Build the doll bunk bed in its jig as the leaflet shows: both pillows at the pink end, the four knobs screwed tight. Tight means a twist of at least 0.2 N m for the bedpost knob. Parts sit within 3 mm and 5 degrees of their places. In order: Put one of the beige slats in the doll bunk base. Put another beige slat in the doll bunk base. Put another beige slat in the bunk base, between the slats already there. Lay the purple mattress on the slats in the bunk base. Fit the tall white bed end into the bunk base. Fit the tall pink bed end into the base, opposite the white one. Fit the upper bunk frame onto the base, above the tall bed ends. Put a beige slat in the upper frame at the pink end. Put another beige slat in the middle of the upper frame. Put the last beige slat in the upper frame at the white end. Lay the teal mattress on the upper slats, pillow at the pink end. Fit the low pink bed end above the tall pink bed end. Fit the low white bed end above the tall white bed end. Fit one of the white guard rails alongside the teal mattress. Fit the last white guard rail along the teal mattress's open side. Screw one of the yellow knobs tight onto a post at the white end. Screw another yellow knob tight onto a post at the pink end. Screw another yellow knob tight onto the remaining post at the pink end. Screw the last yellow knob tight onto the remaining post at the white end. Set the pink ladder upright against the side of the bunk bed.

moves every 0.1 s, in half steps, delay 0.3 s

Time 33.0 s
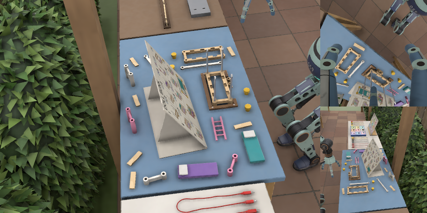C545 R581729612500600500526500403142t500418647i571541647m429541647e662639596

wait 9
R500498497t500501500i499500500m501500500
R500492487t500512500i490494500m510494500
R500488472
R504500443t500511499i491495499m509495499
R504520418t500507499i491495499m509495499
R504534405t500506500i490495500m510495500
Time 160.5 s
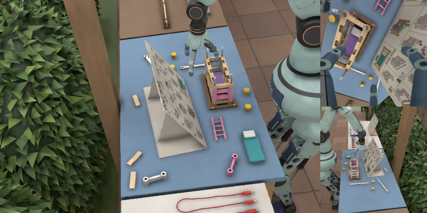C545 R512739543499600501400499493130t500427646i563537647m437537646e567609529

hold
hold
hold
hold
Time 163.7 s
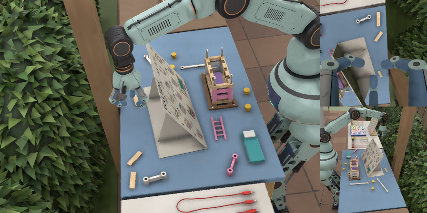C545 R450722469501600501418500558039t500470634i523513632m477513632e532647495

R499614498
R500612500498500501500
R498612501
R498610501
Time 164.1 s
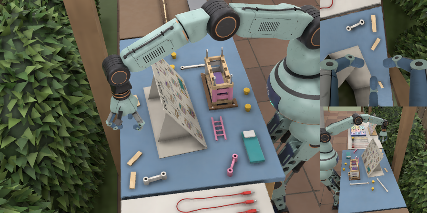C545 R447745465500600500420500560044t500470633i526515633m474515632e527659492

R500606500
R500596500
R500574500
R500548500
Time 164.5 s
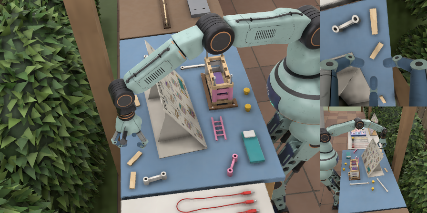C545 R447769465501600500420501560044t500470633i526515633m474515632e523673491

R500522500
R500506500
hold
hold
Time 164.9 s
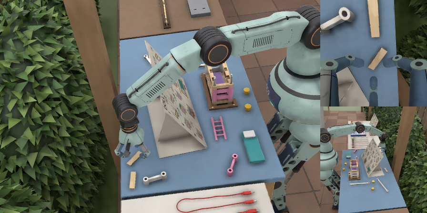C545 R447781465500600500420500560044t500470633i526515633m474515632e522681490

R489508506
R480520513500502500500
R482538512
R488548507500502500500
R492542503
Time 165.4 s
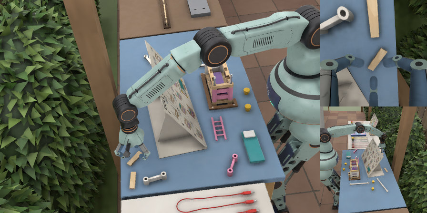C545 R446782466500600500420500560044t500470633i526515633m474515632e521685491

R496526501
R500514500
hold
hold
